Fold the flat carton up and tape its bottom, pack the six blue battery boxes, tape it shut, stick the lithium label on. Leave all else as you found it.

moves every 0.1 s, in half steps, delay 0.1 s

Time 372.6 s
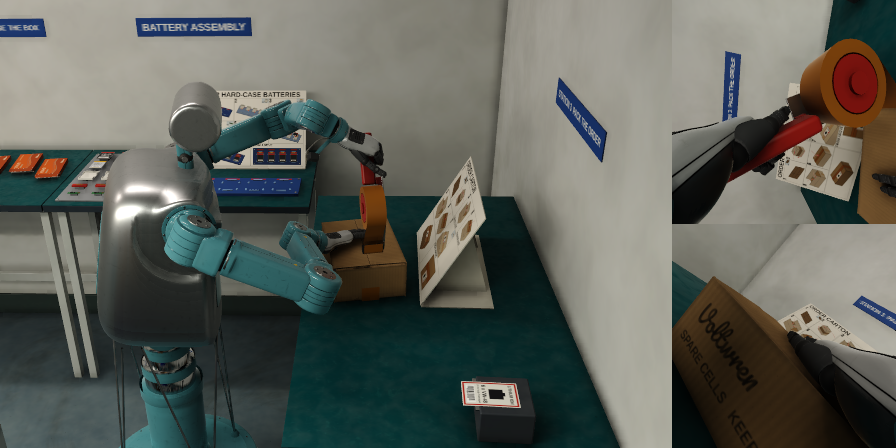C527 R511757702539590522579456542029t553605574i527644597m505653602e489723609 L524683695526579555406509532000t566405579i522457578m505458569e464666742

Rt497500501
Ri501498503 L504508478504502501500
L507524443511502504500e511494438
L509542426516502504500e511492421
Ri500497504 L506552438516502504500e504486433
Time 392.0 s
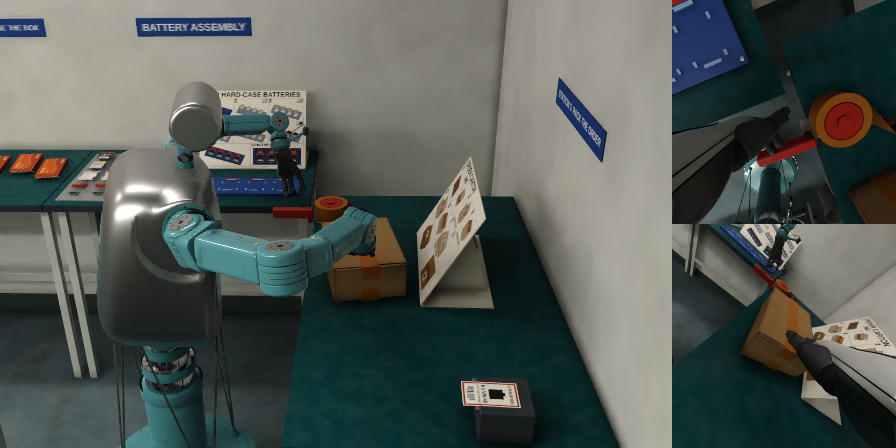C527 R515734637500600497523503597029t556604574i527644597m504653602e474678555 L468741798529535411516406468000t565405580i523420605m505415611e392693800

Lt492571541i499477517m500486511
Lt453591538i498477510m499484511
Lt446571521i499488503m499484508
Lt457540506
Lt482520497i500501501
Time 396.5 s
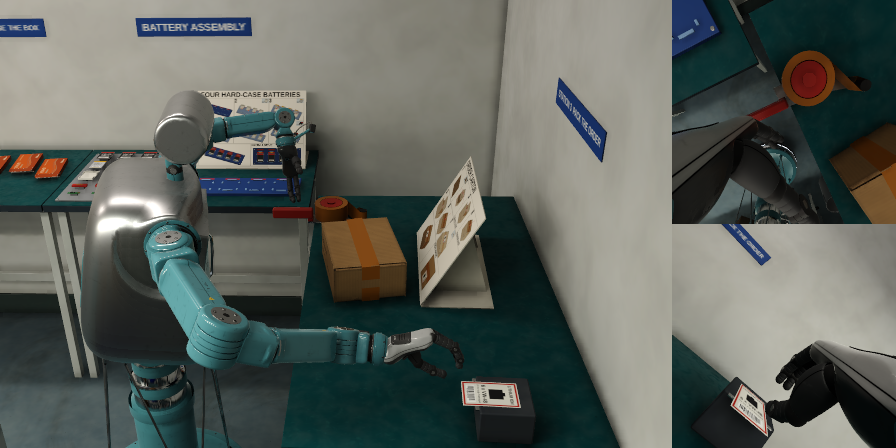C527 R553734545574567493567426493028t515526624i521568626m505568626e443692516 L473731771523535409513407467096t515512623i521394624m504394625e397691779

hold
hold
hold
hold
hold
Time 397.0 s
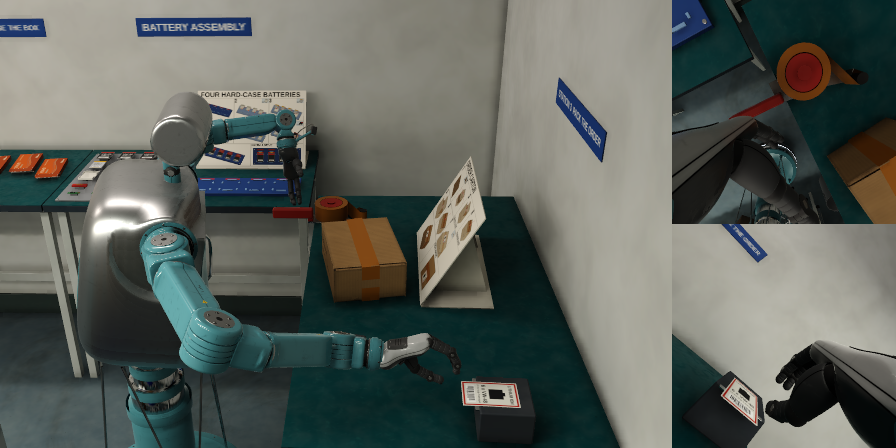C527 R553734545574567492567426493028t515526624i521568626m505568626e444692516 L473731772523535409513406467096t515512623i521394624m504394625e397691780

hold
hold
hold
hold
hold
R505536498500502489500
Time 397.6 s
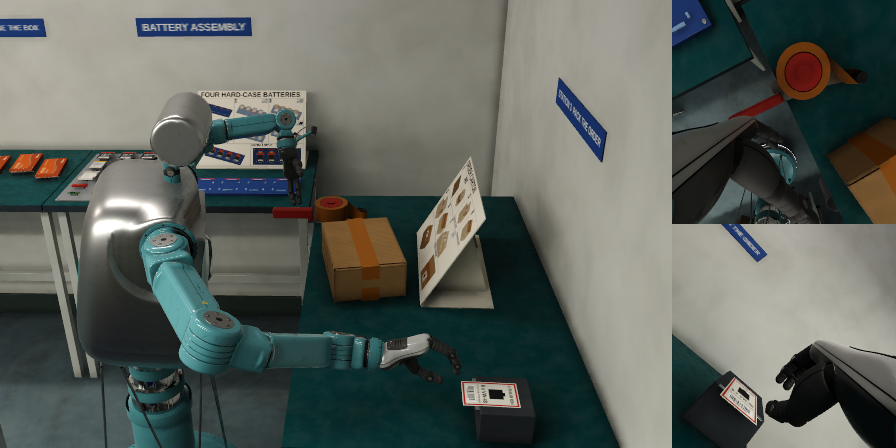C527 R553734545574567492567426493028t515526624i521568626m505568626e444692516 L473731772523535409513406467096t515512623i521394624m504394625e397691780

R510568497497502480500
R518576498498498478500
R526558499498498482500
R537534497500500489500
R546512498t500504500i500496500m500496500
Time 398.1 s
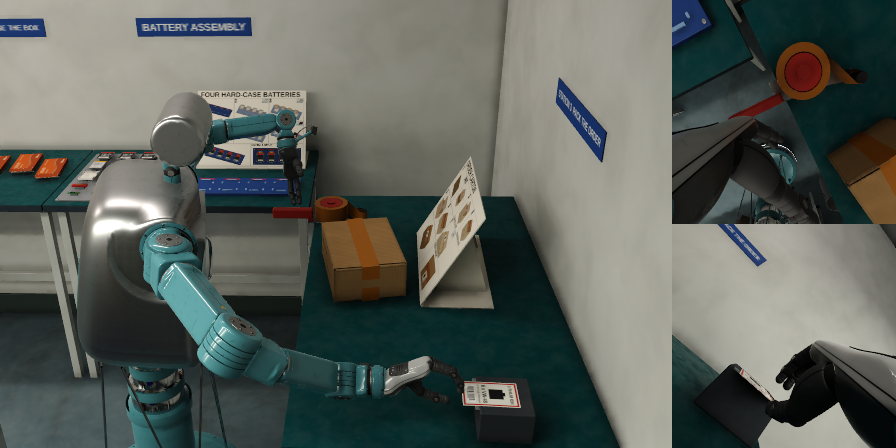C527 R558748544583555491555417494028t515526624i521568626m505568626e454700523 L473731771523535409513406467096t515512623i521394624m504394625e397691780

R533500498t500506500i500494500m500494500e525500518
R513496499i500494500
Rt500505500i500494500m500494500
R500496500t500504500i500494500m500494500
Rt500504500i500494500m500494500
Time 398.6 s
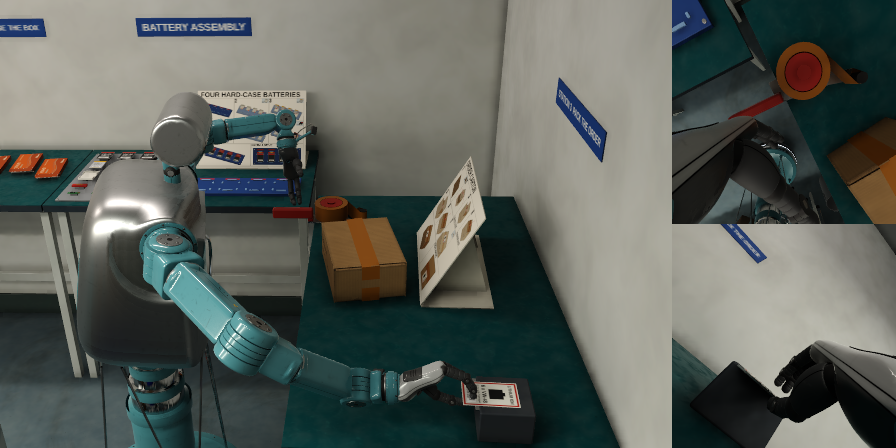C527 R564748544583554491554416494014t515532624i521561626m505561626e458700526 L473731771523535409513406467096t515512623i521394624m504394625e397691780

R502496501t500504500i500493499m500494499
R501496498t500505500i500493499m500494499
R501496498t500505500i500494500m500494500
R500496500t500505500
R502496501t500505500i500499500
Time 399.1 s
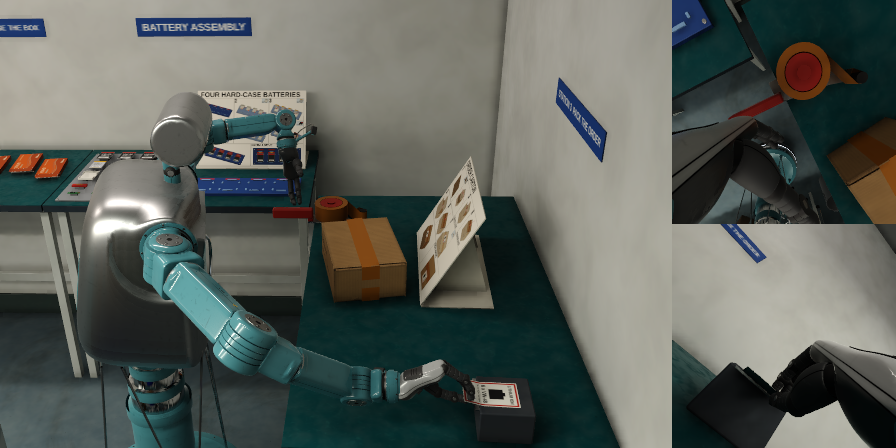C527 R564747544583554491554416494000t515538625i521553626m505553626e457700525 L473731771523535409513406467096t515512623i521394624m504394625e397691780

R502496501t501507498i500494498m500498499
Rt502519492i499486494m500493496
Rt504531484i498480490m500489493
Rt505535481i497480489m501488493
Rt505536481i497480489m501487493
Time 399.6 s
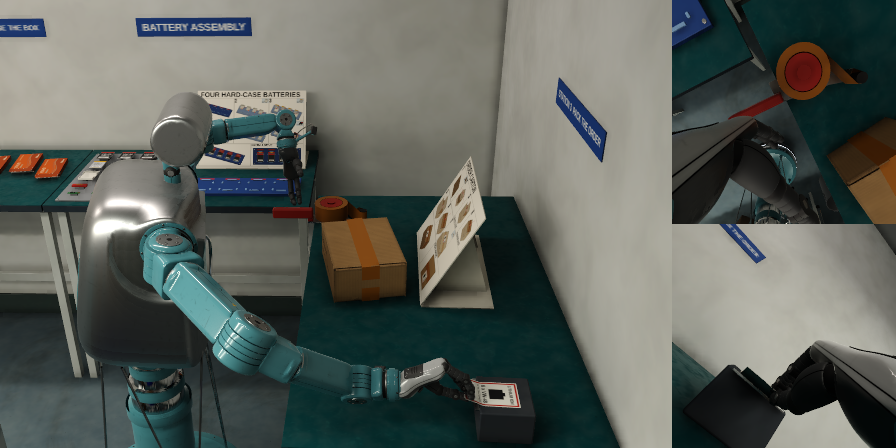C527 R564746544584554491554416494000t515539624i522548625m503551625e457699525 L473731771523535409513406467096t515512623i521394624m504394625e397691780

Rt505534482i497478488
hold
R498496499499500504500 L508496490507510494500t500492501i500505501m500507500
R498484499500500511500 L523486474521528484500t500487501i500511501m500512500
R496468500501500513500 L533480463530542477500t500486501i500512500m500513500
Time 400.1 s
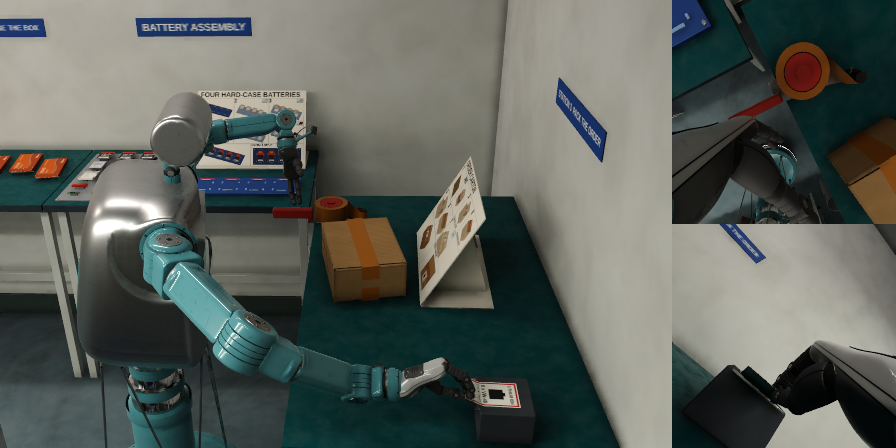C527 R564745544583556491555417494000t515540624i521549625m507551625e456698524 L474731770519538409509407463096t515510623i521398625m504397625e398691780

R489454500501500513500 L535478458533546476500t500490501i500512500m500513500
R489446502501500513500 L535478458535546477500t500494501i500512500m500513501
R490436503502498511500 L534476455535544477500t500498499i500513500m500512500
R494428504501498509500 L534478455533544476500t500499498i500512500m500512500
R495424507500500506500e481470488 L534478455533546476500t500494499i500512500m500512500
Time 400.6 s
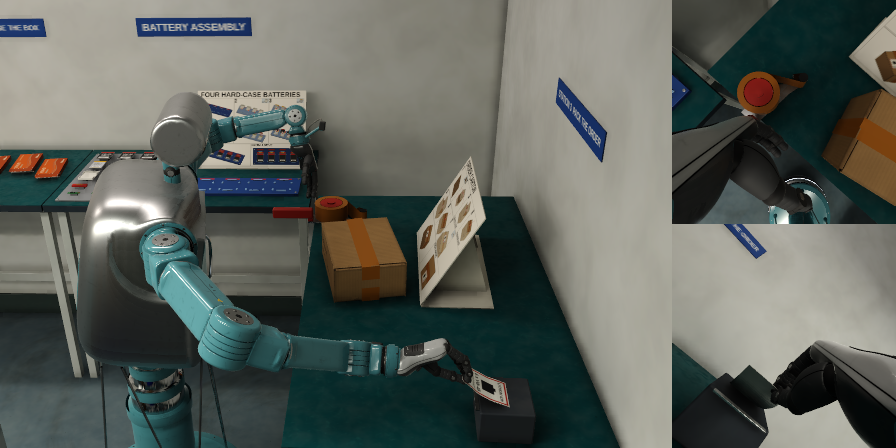C527 R562732544576565492564424493000t515540624i521549625m507551625e449691519 L482726759494563422470425441063t515496625i521418625m504418625e406690779

R492432527497498514500 L534480455533546476500t500490499i500512500m500512500
R482448558489496528500 L532478455533546476500t500490500i500510500m500507500
R472462586484490541500 L530478454533546476500t500489500i500505500m500505500
R465472602482484547500e528444521 L530480454531546473500t500489500i500503500m500503500e519498496
R462476605482480547500t506534482i497479489m498486492e534442528 L530482454531544475500t500489500i500501500e526490493
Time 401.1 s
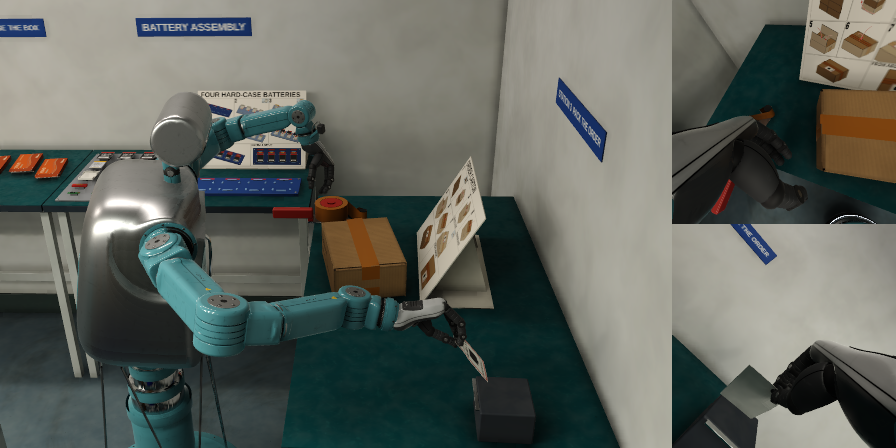C527 R558719555563577490578437500000t515540624i521549625m507551625e449684519 L490721750484583447434451443039t515485624i521432625m504430625e412689777

R461476607482476547500e538446536 L530480454533544476500t500494499i500506499m500504499
R461478607486468544500e536446539 L530478454533546476500t500499500i500501500m500501500
R461478607491462541500i497478489m500487493 L528482455533546476500t500498500i500501500
R462478605494458538500 L528482455533546476500t501487497i500506498m500503499
R462478605497454535500 L529482453533546474500t500499500i500498500m500499500
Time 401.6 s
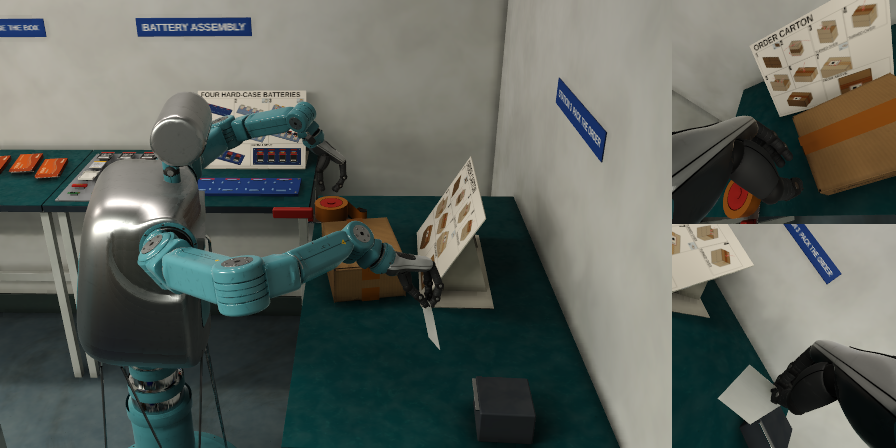C527 R545712586528595490592476532000t515541624i521549625m505550625e460667531 L498716738490598485406486470026t515475624i521435625m504434625e421687775

R462476605501452532500 L521486463525534480500t500500501
R460478605505448527500 L509494482512516490500
R460480605508446524500e534492545 Lt500502501
R460480605514446520500e535502543 L500500500
R460482605518446515500e536512541
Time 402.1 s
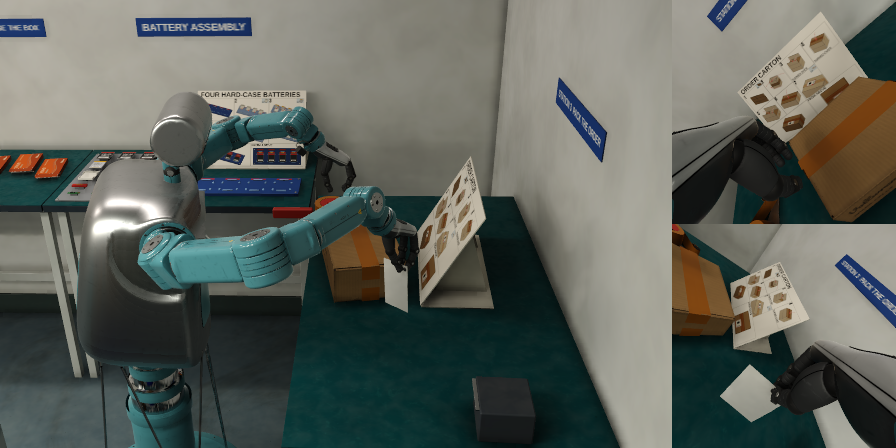C527 R534707614506600499571496570000t515540624i521549625m505550625e469663543 L502714732500600501401501489026t515473625i521433625m504433625e423687774

R461486603524448511500e538526540
R463492604528450506500e537534538
R467500605531452503500e536544539
R468504606534454500500e537550544
R469512604537458497500
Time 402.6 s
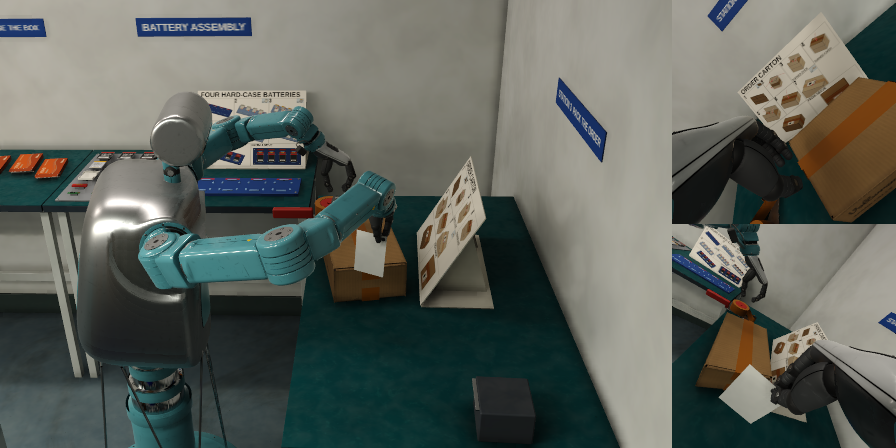C527 R524704643494597522533481593000t515540624i521549625m505550625e479672554 L502714732500600500401500488026t515474625i521433625m504433625e423687774

R471516605539462493500
R471522605541468492500
R473526605544476491500e521586551
R475530604545482489500e514590554
R477530600544486487500e507594560
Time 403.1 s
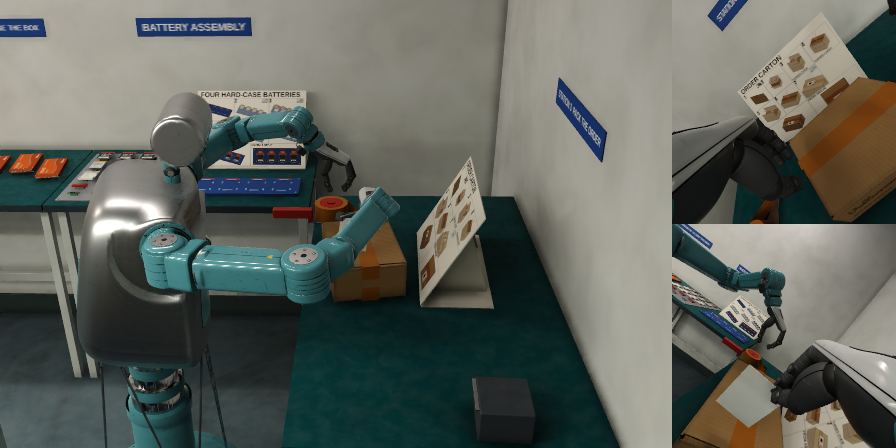C527 R516709672489584553503447585000t515540624i521549625m505550625e486693568 L502714732500600500401500488026t515474625i521433625m504433625e423687774

R476530598541490488500e499596566
R480524576533494491500e494578555
R488514543519498494500
R496504516508500497500
hold
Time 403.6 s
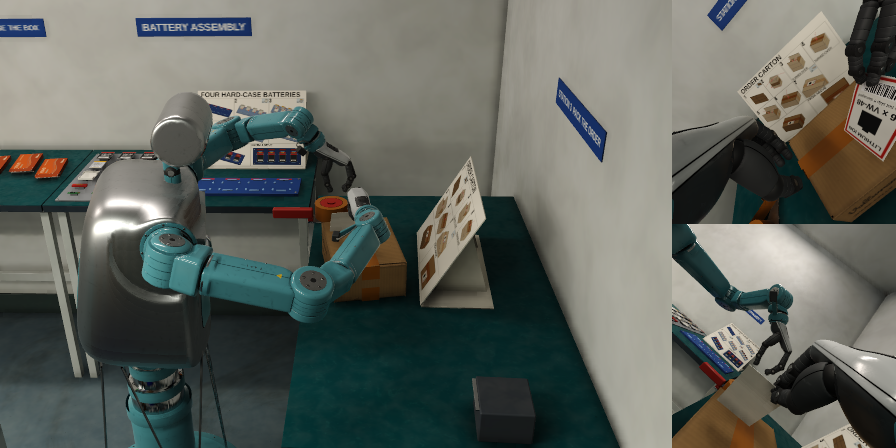C527 R512714691491567573493426567000t515540624i521549625m505550625e485709580 L502714732500600500401500488026t515474625i521433625m504433625e423687774

R499502502
hold
Rt507534483
R501504498502500501500 L501502498
R504526495509498504500 L503512482
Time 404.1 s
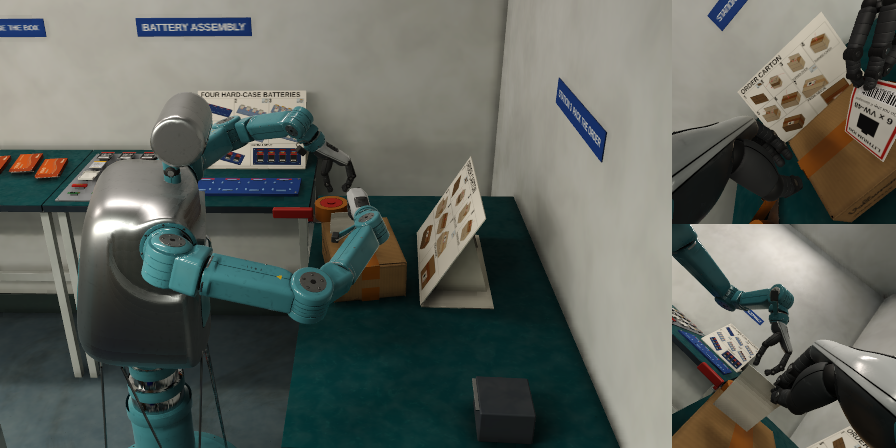C527 R512714692492567574492426567000t515541624i521549625m505550625e485710580 L502714732500600500401500488026t515474625i521433625m504433625e423687774

R508552490518496505500 L505522465
R508562490519496505500e469582520 L507528458
R505558493516498504500e468570522 L506528457
R500552500512498502500e474550522 L506528457
R501548503510500502500e480536520 L506528457
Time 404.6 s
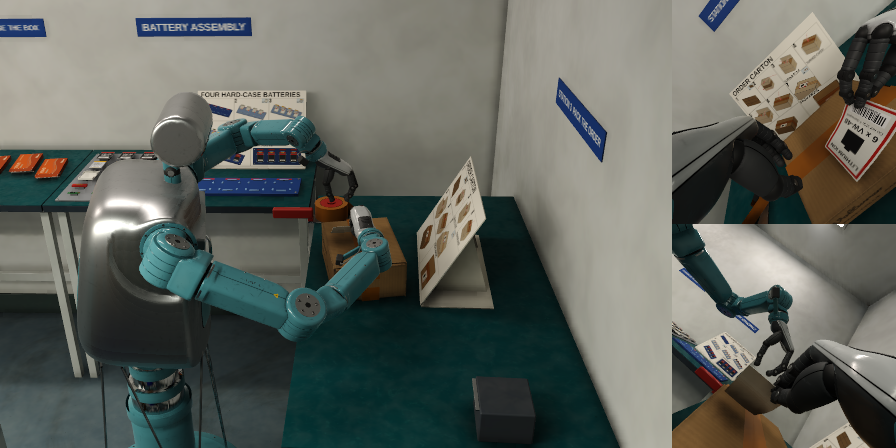C527 R513726690487556582494417556000t515541624i521549625m505550626e478727584 L504720723500600500401500488026t515474625i521433625m504433625e429689771

R500542504508500501500 L506534457
R498536506506500500500 L505540459
R500530506506500500500 L504546461
R500526506 L504550461
R500516504 L504548467e518514487
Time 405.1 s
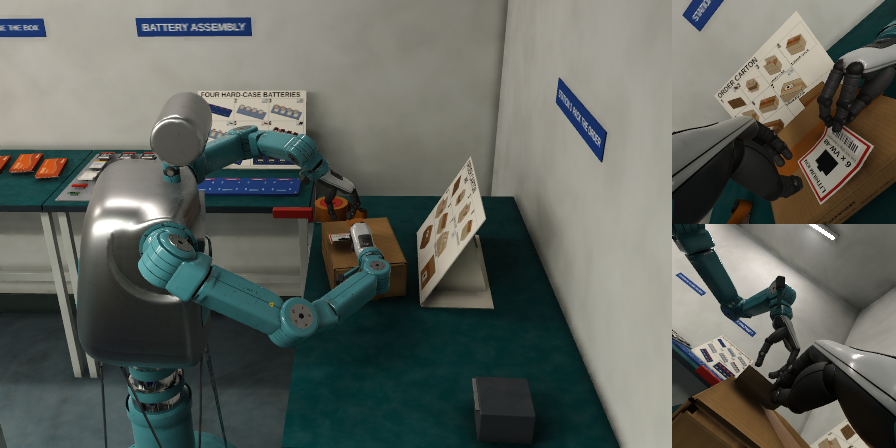C527 R513736691487550586494413550000t515541624i521549625m505551626e474733589 L505730712500600500401500488026t515474625i521433625m504433625e436694766

L502540477
L501532487
L500528494
L501516498
hold
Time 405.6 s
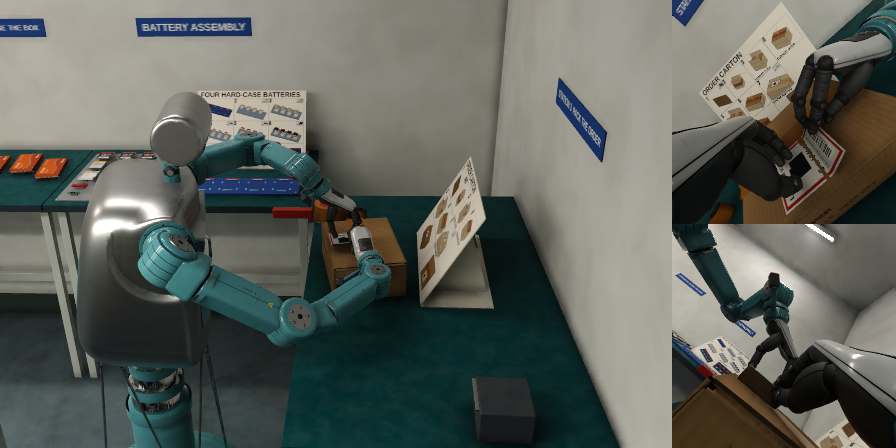C527 R513737692487550586494413550000t515541624i521549625m505551626e474732589 L505739708500600500401500488026t515474625i521433625m504433625e438696765

R500502500
hold
hold
Rt504518493i499489495m500493496
R500500500t500499500i500501500m500499500 Lt500500499
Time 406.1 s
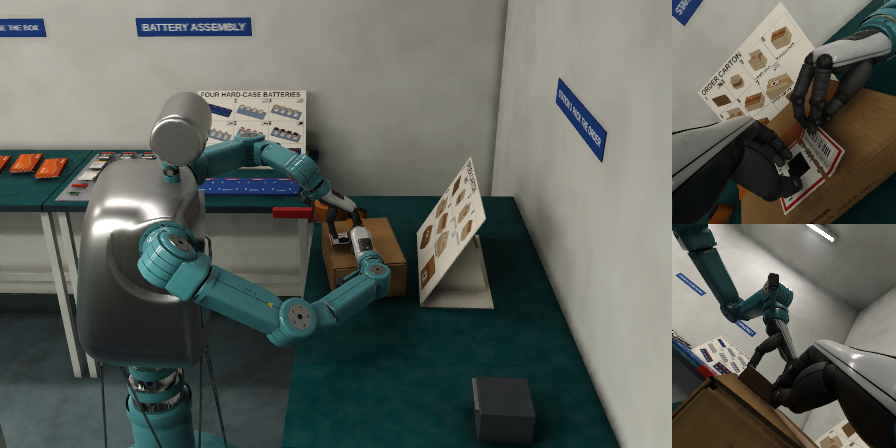C527 R513737692487550586494413550000t515541624i521549625m505551626e474733589 L505739708500600500401500488026t515474625i521433625m504433625e438696765

Rm500501500
Rt500498500i499501500m500502500
Rt500498500i499501500m500503500
Rt500498500i500502500m500503500 Lt501497500i500501500m500501500
Rt500492500i500511501m500508500 Lt501492499i500504499m500502499
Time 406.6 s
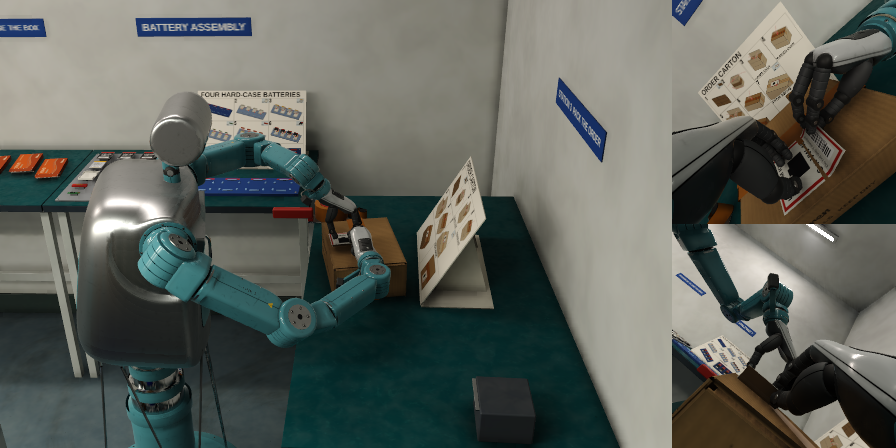C527 R513737692487550585494414550000t515538624i521551626m505553626e474733589 L505739708500600500401500488026t515474624i521433625m504433625e438697765

Rt501489500i500512501m500509500 Lt501487497i500508498m500504499
Rt501489500i500509500 Lt501488497
Rt501492499i500503499 Lt500506501i500496501m500498501
Rt501493500 Lt499510503
Rt501493500 Lm500495502
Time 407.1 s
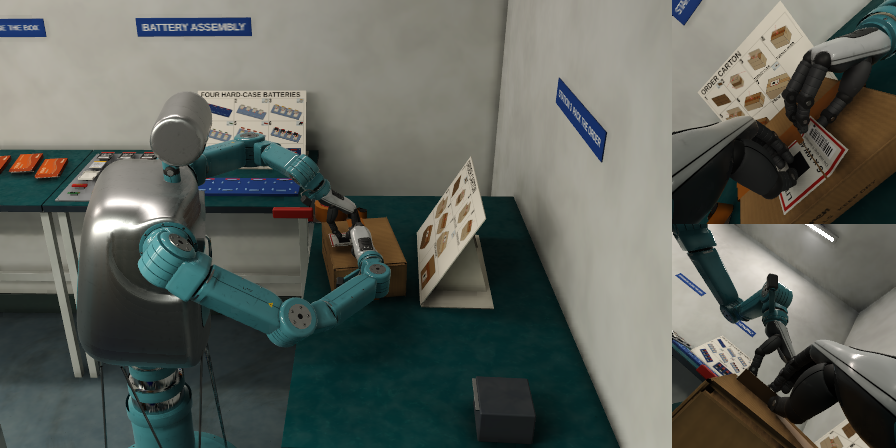C527 R513737692487550586494413550016t515531623i521562626m505562626e474732590 L505739708500600500401500488015t516467623i521438624m504436624e438697765

Rt501493501 Lt500506501i500496501m500497501
R501502496 Lt500505501m500499500
Rt501494502 Lt500505501
Rt501494502 Lt500505501
R501502496
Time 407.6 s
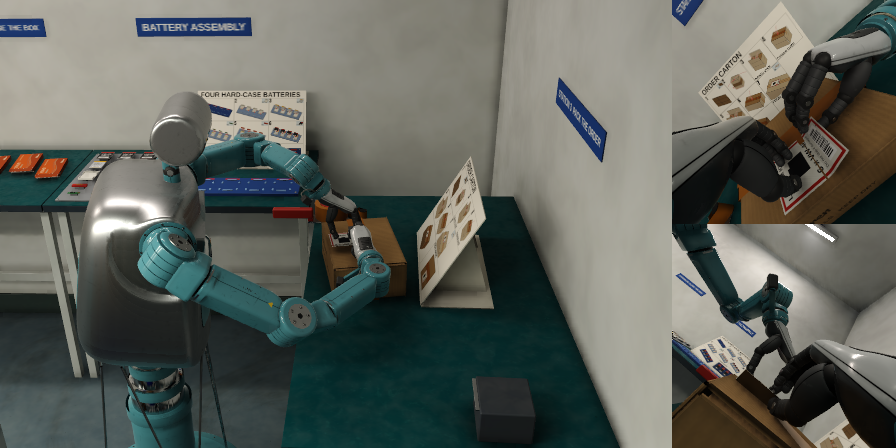C527 R513736692487550586494413550018t515530623i521562625m505563626e474732589 L505739708501600500401501488025t515473624i521433625m504432625e438696765

hold
R503502493
R503502482 Li500501500
R504502474
R506502468497500501500t500495501 Lt499504501
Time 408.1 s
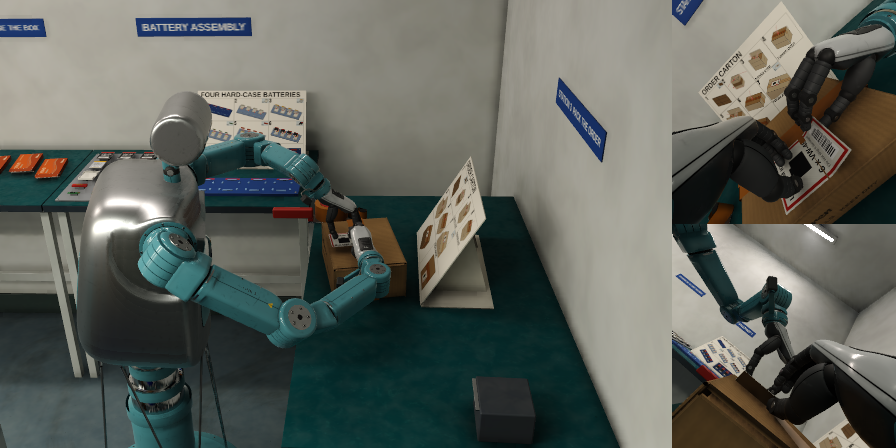C527 R513736690487550586494413550018t516529624i521562625m505563626e474733587 L505739708500600500401500488027t517475625i521433625m504432625e438696765

R506502466
R507502464496500499500t500496501 Lt497502500
R505502464496500499500 Li500499500
R506498455496500500500 Lt497501500
R502494449494500500500t499490501i500507500m499506499
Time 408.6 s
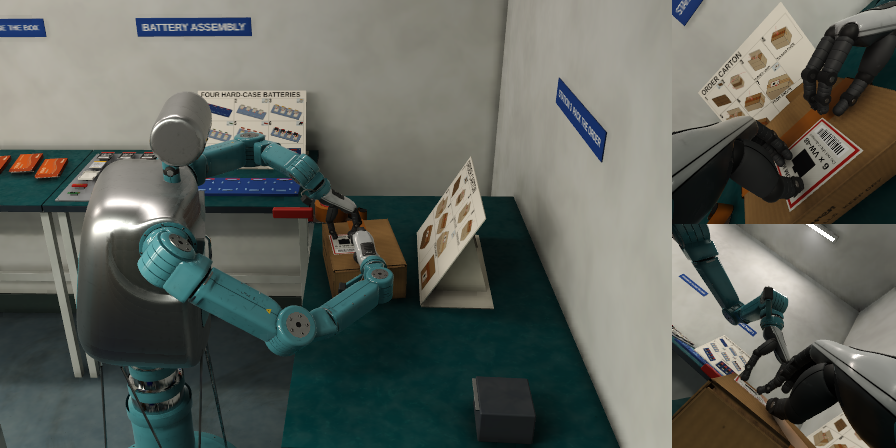C527 R514736680487553584494415552019t516528625i521562625m505563626e474733579 L505739708500600500401500488028t516475625i521433625m504432625e438696765

R498490448490500498500t499486500i500510500m499509499
R489486449484502496500t499487500 Lt497500500
R481480450477504493500t500489499m500505500
R479480460479504494500
R487486478488502498500t500501500 Lt497500500
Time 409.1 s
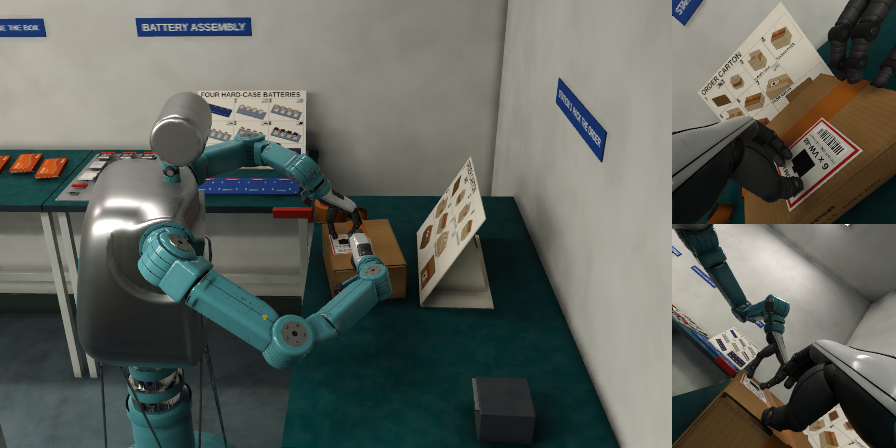C527 R511732667492565575492424565044t515513624i521572625m504572625e474727563 L505739708500600500401500488028t515475625i521432625m504432625e438696765

R497496492496500500500t500507500 Lt497500500
R501498498t500508500 Lt497499500
Rt500506500
hold
Rt500502500
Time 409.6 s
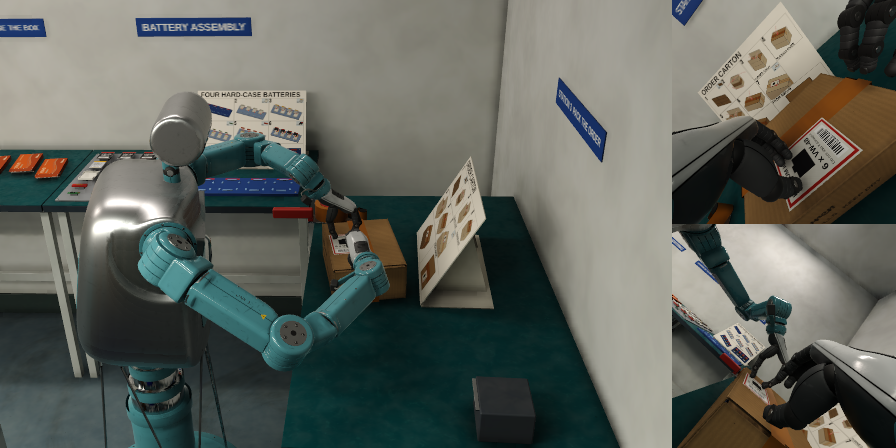C527 R511732666492567574493425566036t515521625i521572625m504572625e474726561 L505739708500600500401500488027t514474625i521432625m504432625e438696765

Lt498499499
hold
R501502503 Lt499499499
hold
Lt500499500
Lt501499500
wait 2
R498526493 L499504508t501499501
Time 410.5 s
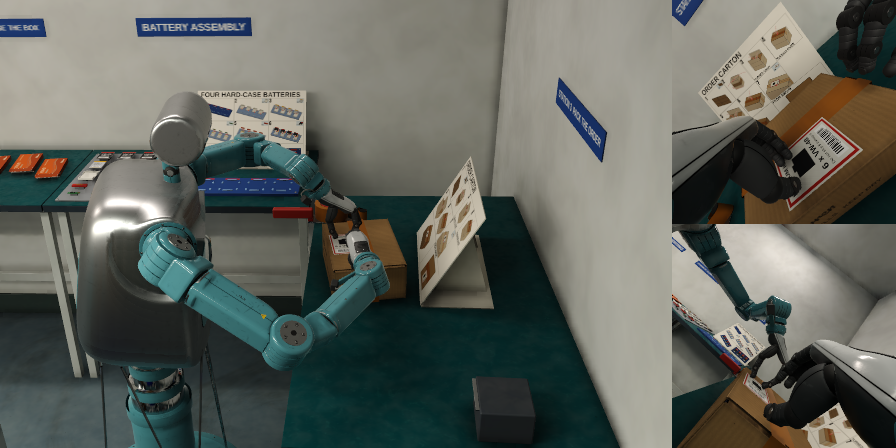C527 R511732666491567574493425566035t515522625i521572625m504572625e474726561 L505739708501600500401501488026t514474624i521433625m504432625e438697765

R497548490498502499500 L499504515t502499501
R496548499 L498504516499502502500
R498534512 L497504518t499500500
R499518513 Lt498501500
R500506504
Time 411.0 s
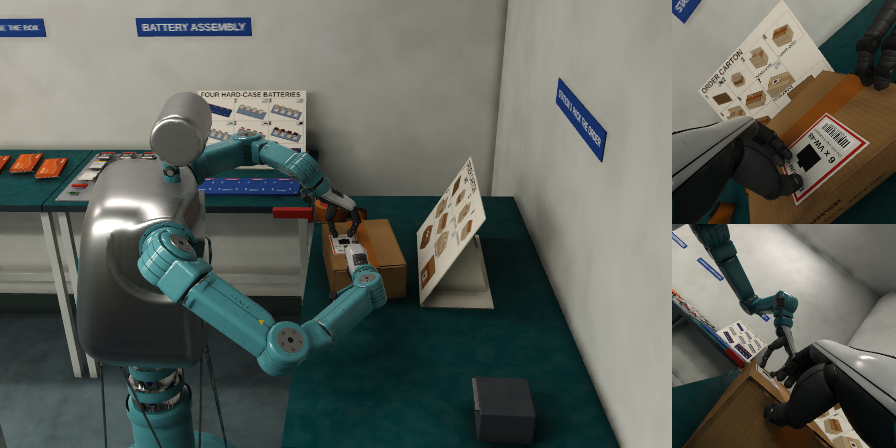C527 R510741666492567574493426567036t515521624i521572625m504572625e471730562 L505739711500600499401500489025t517472625i521432625m504432625e436696767

Lt497502500
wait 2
Rt500501500 L500504494t498502500
L502506477t498502500i500501500
L503506463
L504508456t501502500
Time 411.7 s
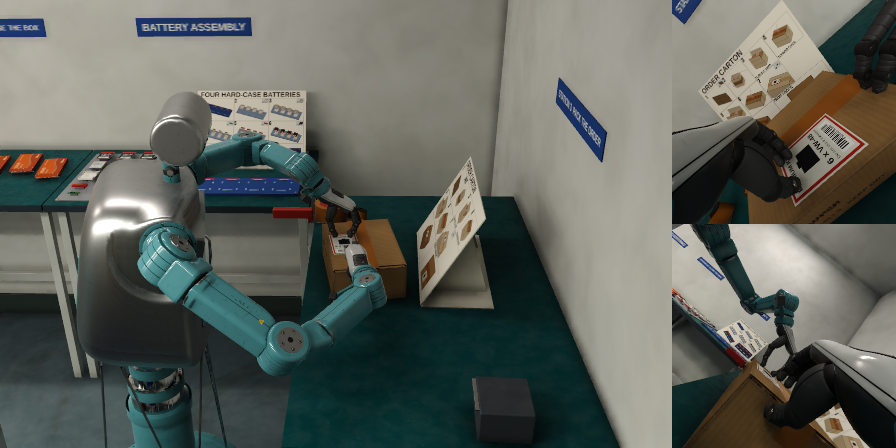C527 R510741666492567574493426567036t515521624i521572625m504572625e471730562 L505739708500600500401500489026t512474624i521433625m504432625e439697765

L504508456
L504508456t503501500i500499500
Rt500502500 L503508458t502499500
L504508456
L504508456t504499501i500498501
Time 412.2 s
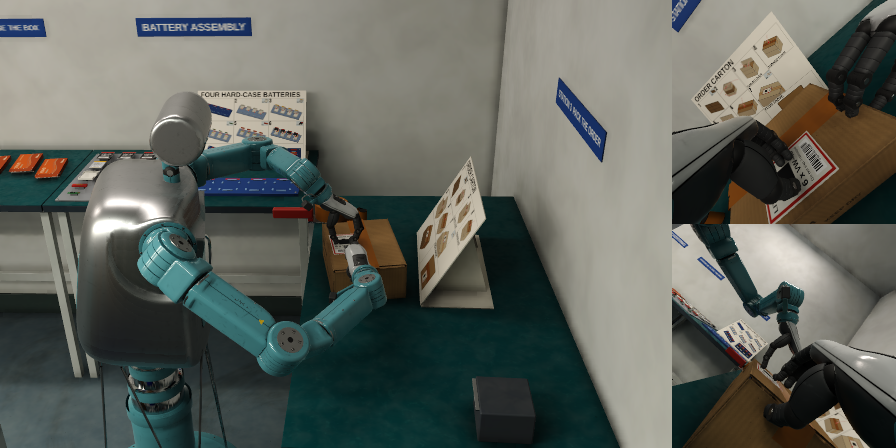C527 R510741666492567574493426567036t515521624i521572625m504572625e471730562 L506739697500600500401500489027t512474624i521433625m504432625e446698758

L504508456
L502508467t501500500
L501508481
Li501499500
hold
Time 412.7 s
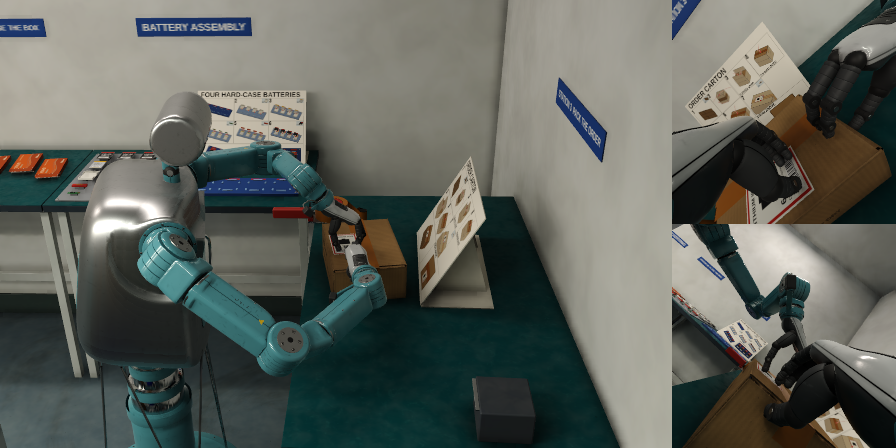C527 R510741666492567573493426567035t515522625i521572625m504572625e471730562 L507739689500600500401500489026t515474624i521433625m504432625e451699753

hold
R502474484 L496472516t501507500i501492500m500494500
R504446467t500502499 L495436536502502501500t502514500i501485500m500489500
R503422463t500501499e510462463 L494420562t500517500i500482500m500484500
R501418470t500499500e512458468 L489430579t500512500i499489500
R503416475e512456475 L491436591t499506500i499496500
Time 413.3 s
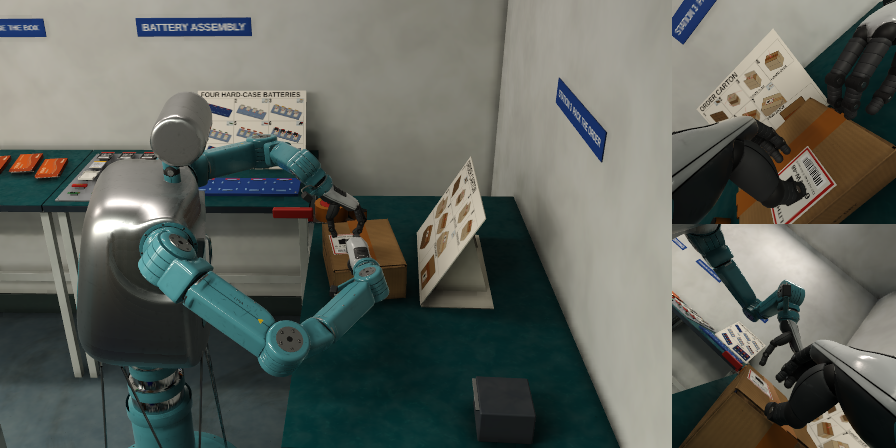C527 R511729660493567574493426567034t515523624i521572625m504572625e473724556 L506727698500600500400500490054t516487624i522417626m504420625e444692760

R503422480e511460483 L491440586
R501450485e506476489 L495462554
Re501492496
L502500501
R502500501 L500500500
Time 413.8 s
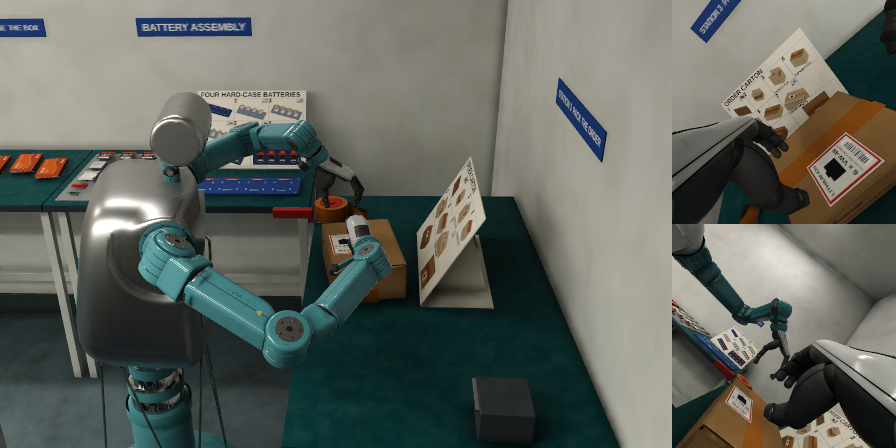C527 R511716656492567574493426567035t515522624i521572625m504572625e474718553 L505717713500600500400500490060t515491624i521416626m504416625e437689766

hold
L500500500
hold
Lt500505501i500493499m500497500
Lt499520499i500477495m500485498
Lt499534492i500465488m500473494
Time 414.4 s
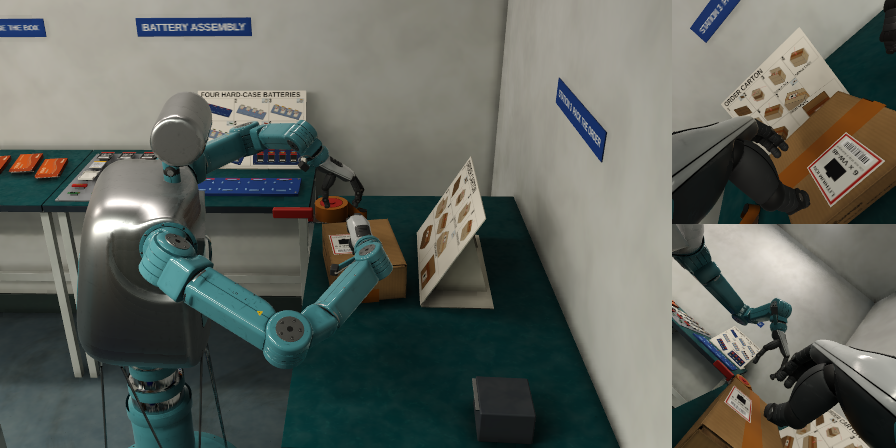C527 R511716656492567574493426567035t515522624i521572625m504572625e474718553 L505717713500600501400500490072t515497625i521408625m504412625e437689766

Lt500536485i500466485m500465488
Lt500527484i500477487m500469486
Lt499514489i500487491
Lt501505494m500490493
Lt501502497
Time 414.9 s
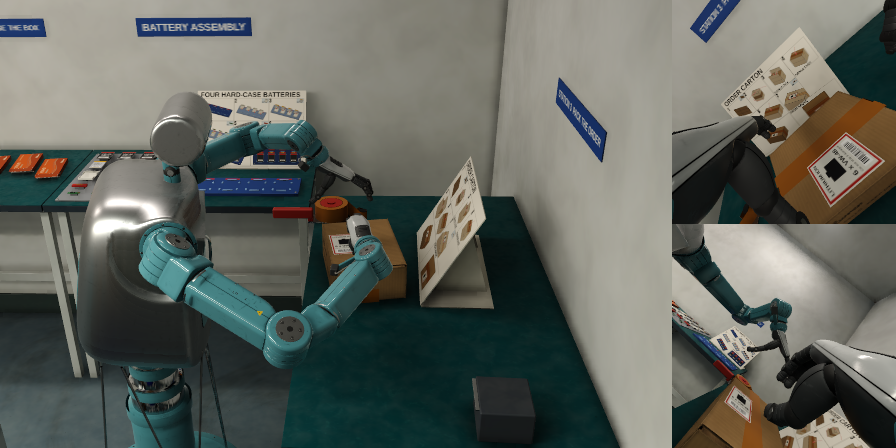C527 R511716656492567574493426567035t515522624i521572625m504572625e474718553 L505717713500600501400500490096t514535608i521371608m504372610e437689766

L499502508500496500500t501498501i500502502m500501501
L496512545500484500500t500497502i500501501m500501501
L492522589500474500500t500490507i500506504m500504503
L490528612500468500500t500499500i500501500m501500500
L491528614500464500500t500494504i500505503m500503501e442504529
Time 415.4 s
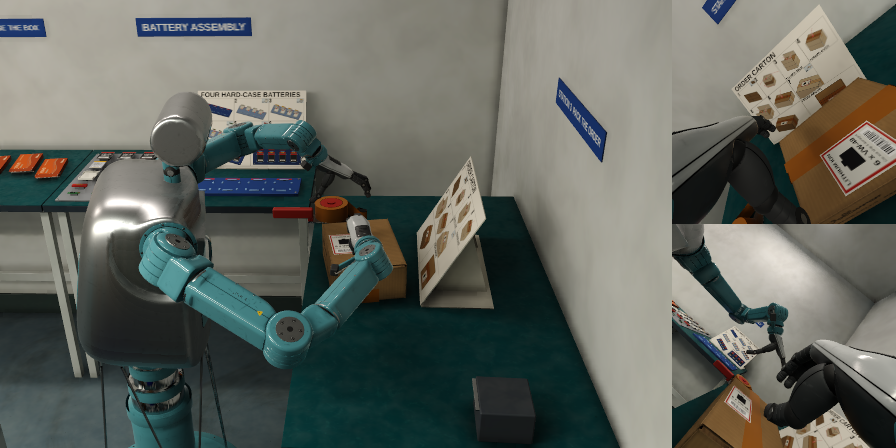C527 R511716656492567574493426567035t515522624i521572625m504572625e474718553 L503721728500600500403500474096t515529612i521375610m504373611e428691771

L491528614500464500500t500504498i500499500m500500501e443500525
L491526614500466500500t500498501i500501501m500502501
L489526613500466500500t500493504i500505503m500504502
L490526612500464500500t500503499i500499500m500499500
L490528612500464500500
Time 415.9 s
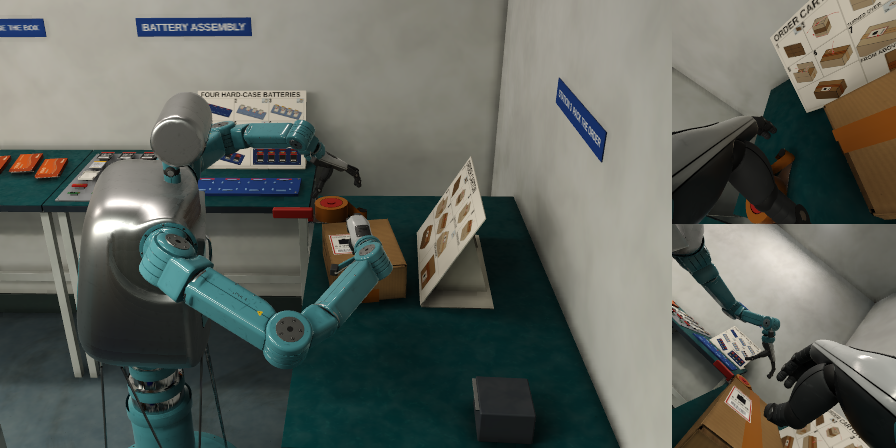C527 R511716656492567574493426567035t515522624i521572625m504572625e474718553 L501728758500600500417500445096t515526614i521378612m504376612e415692777

L489528613502466501500t500507496m500497499
L489528613502466501500
L490526612500466500500
L491526608501466498500
L492524595503470499500e496500500
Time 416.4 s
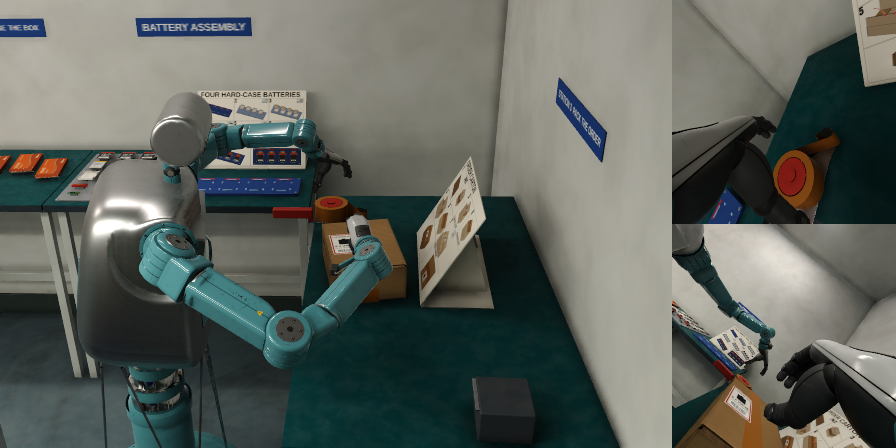C527 R511716656492567574493426567035t515522624i521572625m504572625e474718553 L498735788500600499438499422096t515533610i521374611m504373611e410693778

L493516564502480501500e504496500
L497506531
L501502509
L502500501501498498500
L501500498
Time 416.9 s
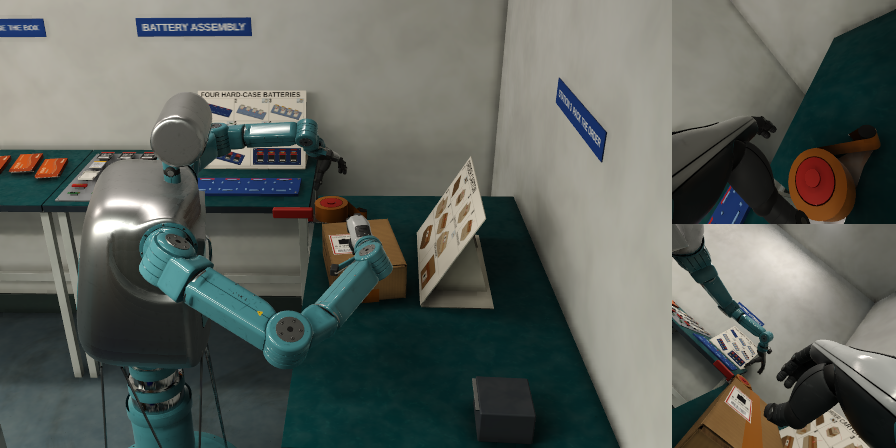C527 R511716656492567574493426567035t515522624i521572625m504572625e474718553 L497738796500600500446500416096t515533610i521374611m504373611e410693778

L500500500500500500500
L500500500
hold
L501516498t500494504i500505504m500505504
L500548500500502500500
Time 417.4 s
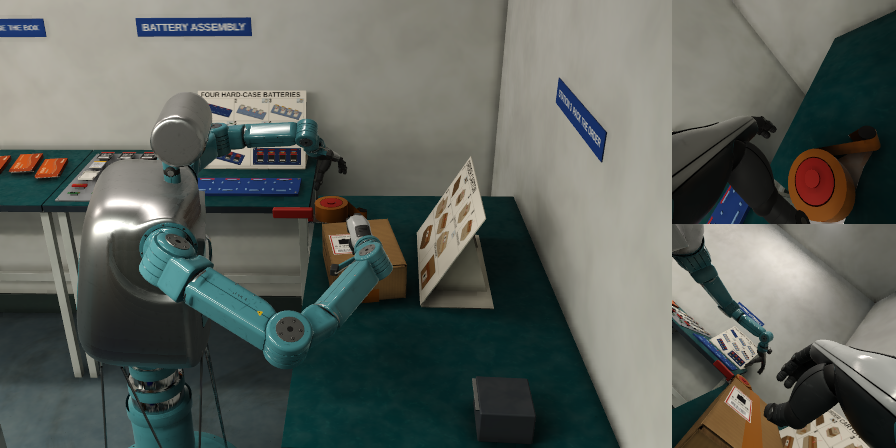C527 R511716656492567574493426567035t515522624i521572625m504572625e474718553 L497739796500600500446500416096t515532610i521375611m504374612e410693778

L500568500t500491507i500506505m500510508
L500568500t500492505i500506504m500505504
L501560498i500506504m500505504
L500554500t500501500i500503502m500501500
L498540499500502500500t500494502i500509503m500505501
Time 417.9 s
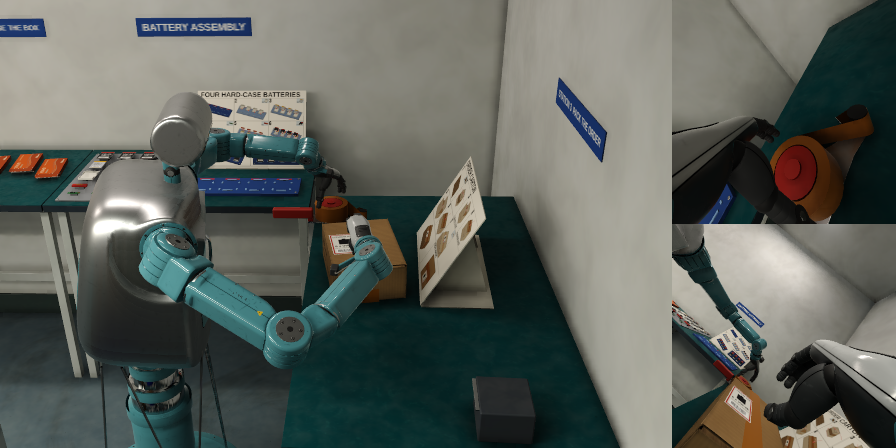C527 R511716656492567574493426567035t515522624i521572625m504572625e474718553 L497754796500600500445499417096t515522617i521383618m504382619e410697777

L498520499t500502499i500501501m500502501
Lt500499501i500499500m500499500
Lt500493503i500504502m500503501
Lt500501500i500501501m500501502
Lt500497502i500504503m500504503
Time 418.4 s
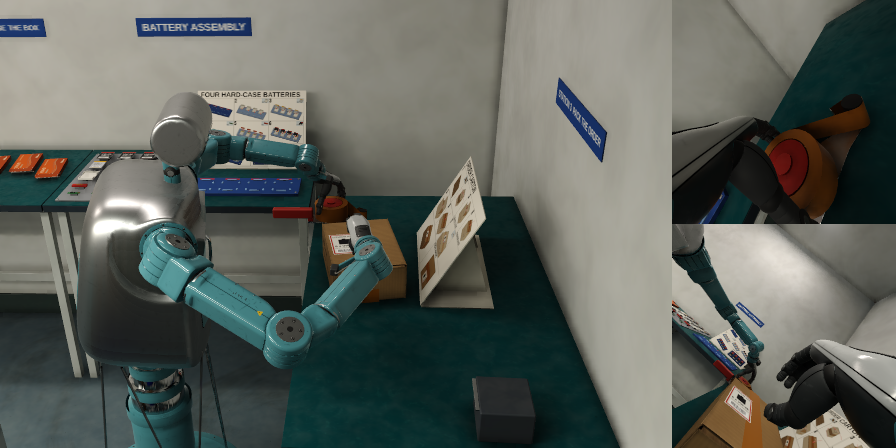C527 R511716656492567574493426567035t515522624i521572625m504572625e474718553 L497758796500600500444499417096t515517620i521389620m504386620e410698777

Lm500503503
Lt500497502m500504502
Lt500492502i500506502m500503501
Lt500498500i500502500m500501500
L500500500t500498501i500503501
Lt500496501i500505502m500502500
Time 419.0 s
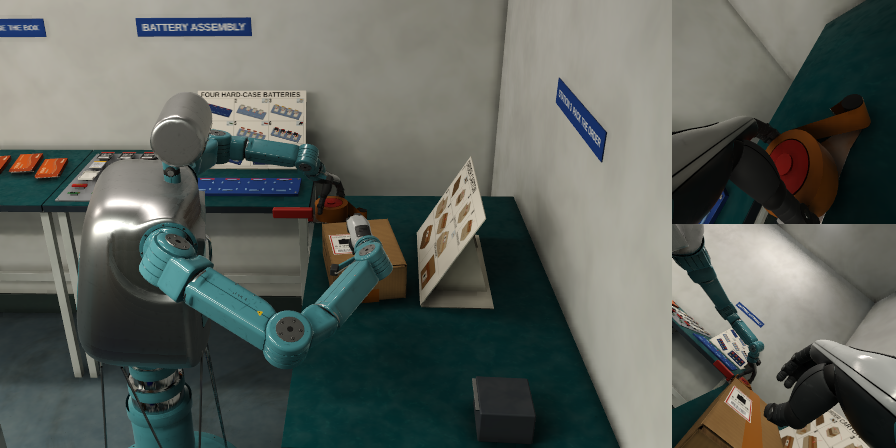C527 R511716656492567574493426567035t515522624i521572625m504572625e474718553 L497758796500600500444499417096t515514621i521391622m504390623e411698777

Lt500494502i500506503m500503501
Lt500493502i500507503
Lt500494502i500508503m500502501
Lt500492502i500509503m500502501
Lt500491502i500510503m500503500
Lt500489503i500511504m500503501
Lt500488503i500512504
Lt500487503i500513504m500503501
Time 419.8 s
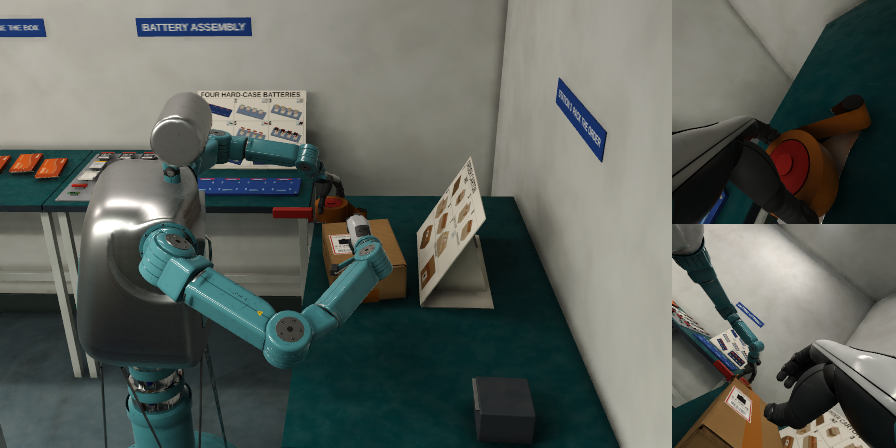C527 R511716656492567574493426567035t515522624i521572625m504572625e474718553 L497757796500600500444500417096t515512623i521390623m504394624e410698777

Lt501479505i499521505m500510501
Lt501478505
Lt501476505i499520505
Lt501473505
L500500500t501471505i500519504
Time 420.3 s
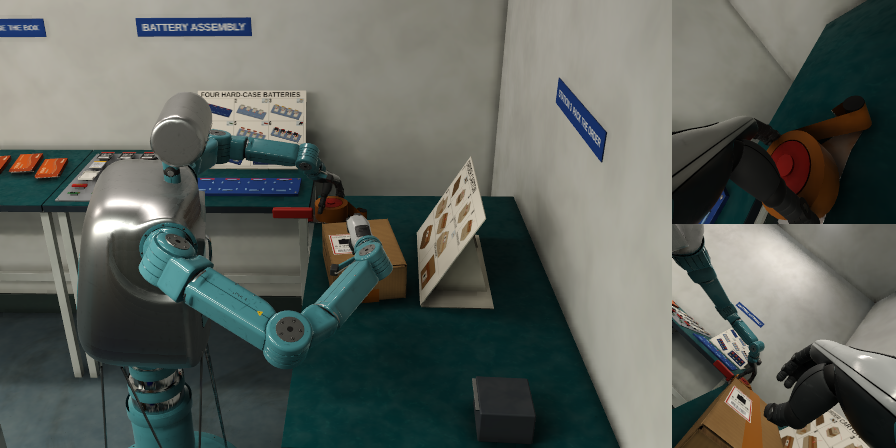C527 R511716656492567574493426567035t515522624i521572625m504572625e474718553 L497757796499600499444499417096t515513623i521393623m504396625e411698777

Lt501471505i500521505m500509501
Lt501470505i500522505m500510501
hold
Lt500481505i500514504m500506501
L500502500t500497501i500502501m500501500
L500504500t500501500i500500499m500499500
Lt500501499i500499499m500498500
Lt500502499i500499499m500498500
Lt500501499i500498499m500497500
Lt500502498i500496498m500497499
L500500500t500502497i500497498
